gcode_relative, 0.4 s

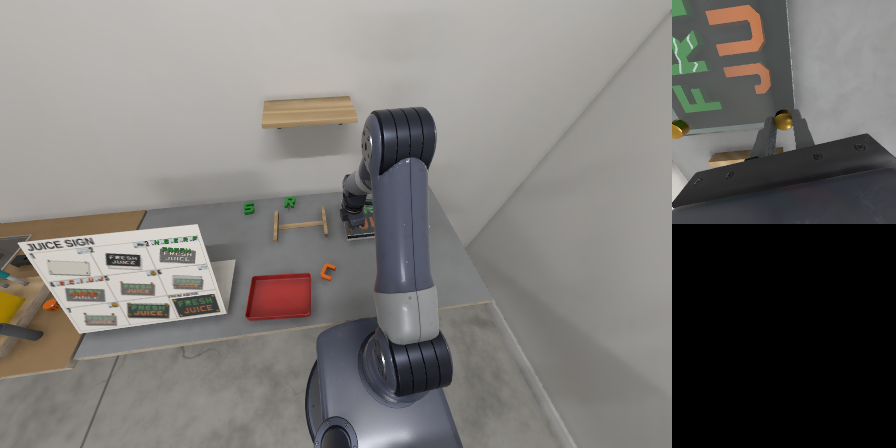R 516 13 58, 0 0 -100, -99 -17 0, 25. Base. Head -8 52. Camera 16 144 749, 61 -9 -79, -14 -99 0

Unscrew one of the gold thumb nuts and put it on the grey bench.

G91 G1 X0.4 Y-0.1 Z0.0 A0.1 B0.4 C47.9 S14.7
